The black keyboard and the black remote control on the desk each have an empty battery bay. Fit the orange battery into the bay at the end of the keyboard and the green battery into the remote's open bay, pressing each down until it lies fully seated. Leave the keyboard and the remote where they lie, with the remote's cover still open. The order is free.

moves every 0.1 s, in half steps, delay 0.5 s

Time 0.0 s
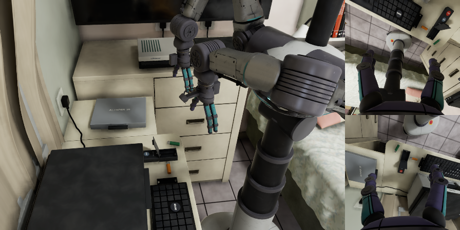C538 R507611436500600500546500411083t500450596i508549597m492549597e537524451 L519608386500600500454500589083t500550596i508451597m492451597e551556341

hold
R498508496500512500500t500504500i500496500m500496500 L505500489
R495524489500530500500t500507500i500493500m500493500 L514500473
R493540480500550500500t500510500i500490500m500490500 L523500455
R490554473500568500500t500511500i500489500m500489500 L531500441
R488564469500580500500t500509500i500489500m500489500 L534498436
R488572469500584500500t500507500i500489500m500489500 L534498436
R486576468500586500500t500506500i500489500m500489500 L528500444
R486576468500586500500t500505500i500489500m500489500 L522500457
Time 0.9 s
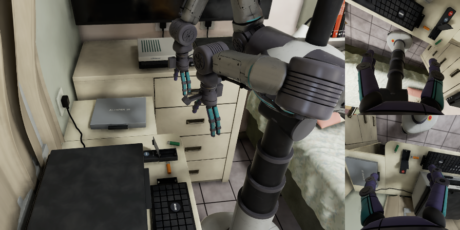C538 R506616434500600500526500403075t500457596i508542597m492542597e533526445 L521608380500600500454500589083t500550596i508451597m492451597e554555336

R488578466499586502500t500506500i500496500m500496500 L514498473
R486582465499586502500t500507500i500495500m500495500
R486586465500582500500t500508500 L501500498
R486590465500580500500t500504499i500492498m500492498
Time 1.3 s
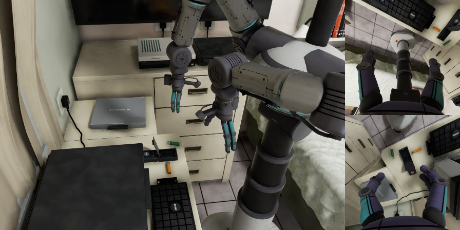C538 R503632427500600500465500406053t500466597i508530597m492530597e520536432 L528608367500600500454500589083t500550596i508451597m492451597e563556325

R486590468500570500500t500500499i500499500m500499500
R488588472500556500500t500501500
R492578477500536500500t500502500
R495562486499516502500
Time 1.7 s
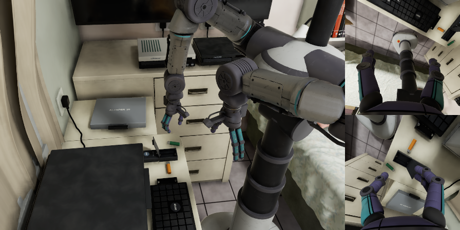C538 R500650420500600500416500445039t500473597i508523597m492523597e511552422 L530608364500600500454500589083t500550596i508451597m492451597e566556322

R498540493499504502500
hold
hold
hold
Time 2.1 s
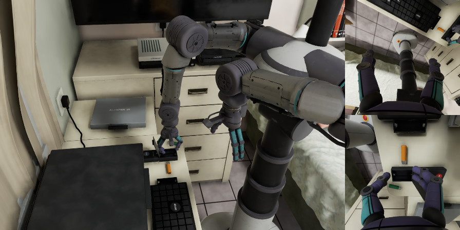C538 R497668413500600500401501485035t500475596i508522597m492522597e508571416 L530608364500600500454500589083t500550596i508451597m492451597e566556322

R500500500
R500504500t500502500i500497500m500497500
R503518500t500505500i500495500m500495500
R504532498t500508498i500493498m500493498
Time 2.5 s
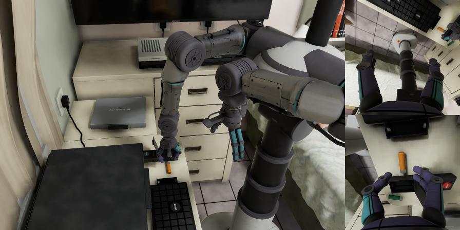C538 R497674412500600500401500487034t500477596i508522597m492522597e507576415 L530608364500600500454500589083t500550596i508451597m492451597e566556322

R502538497t500501500i500498500m500498500
R500536500t500502500i500498500m500498500
R502526501t500499501i500501501m500501501
R502516501
R500508500
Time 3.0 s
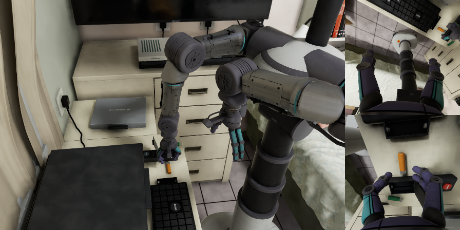C538 R497676412500600500401500487029t500479596i508519597m492519597e507580415 L530608364500600500454500589083t500550596i508451597m492451597e566556322

hold
hold
Ri500499500m500499500
Rt500504500i500495500m500495500
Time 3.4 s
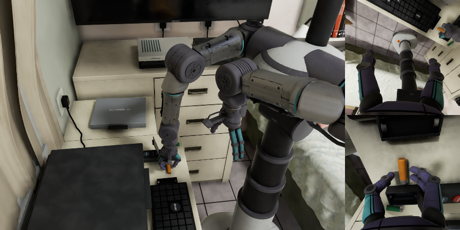C538 R497683412500600500401500486024t500482596i508517597m492517597e508586415 L530608364500600500454500589083t500550596i508451597m492451597e566556322

Rt500505500i500494500m500494500
Rt500505500i500494500m500494500
Rt500505500i500494500m500494500
Rt500505500i500494500m500494500
Rt500505500i500494500m500494500
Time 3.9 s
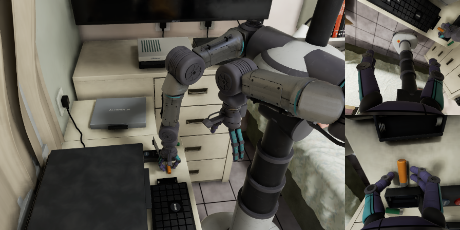C538 R497684412500600500401500486023t500482596i508517597m492517597e508586415 L530608364500600500454500589083t500550596i508451597m492451597e566556322

Rt500502499i500497499m500497499
Rt500510495i500491496m500492496
Rt500518490i500486492m500486492
Rt500522487i500483491m500483491
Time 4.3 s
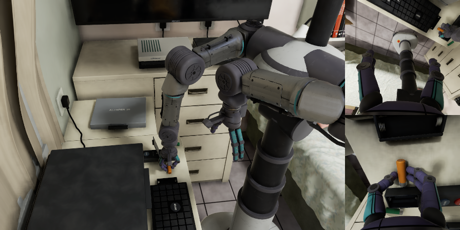C538 R497684412500600500401500486012t500487596i508510598m492510598e508586415 L530608364500600500454500589083t500550596i508451597m492451597e566556322

R500494500
R500486500
R501476496500490500500
R501468488500472500500
R500468480500448500500
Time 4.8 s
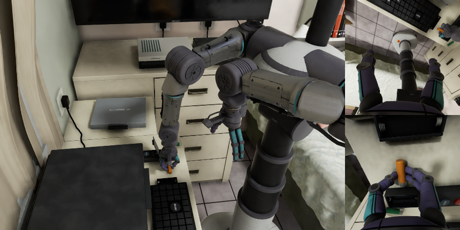C538 R497684412500600500401500487009t500488596i508508597m492508597e508586415 L530608364500600500454500589083t500550596i508451597m492451597e566556322

R498476476500426500500
R497484473500414500500
R498488472500410500500
R498492472500410500500
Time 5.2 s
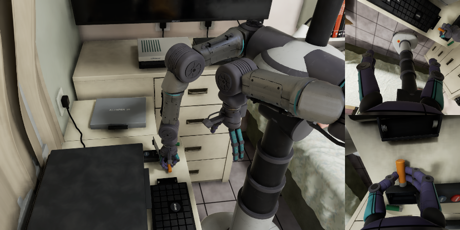C538 R497680411500600500402500481008t500489595i508508597m492508597e508582414 L530608364500600500454500589083t500550596i508451597m492451597e566556322

R498494472500412500500
R497496473500416500500
R499498474500422500500
R499504477500438500500
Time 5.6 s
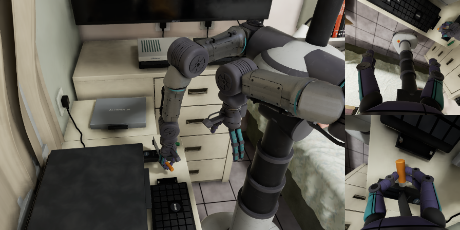C538 R497676406500600500427500432008t500489595i508508597m492508597e510579411 L530608364500600500454500589083t500550596i508451597m492451597e566556322

R499510477500454500500e508514489
R499508484500472500500
hold
R500500500
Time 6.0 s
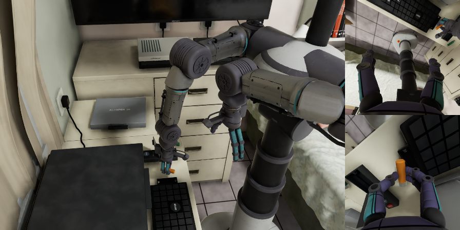C538 R496674400500600500483500401008t500489595i508508597m492508597e511579410 L530608364500600500454500589083t500550596i508451597m492451597e566556322

hold
hold
R502506501500500500500
R503514500500498500500
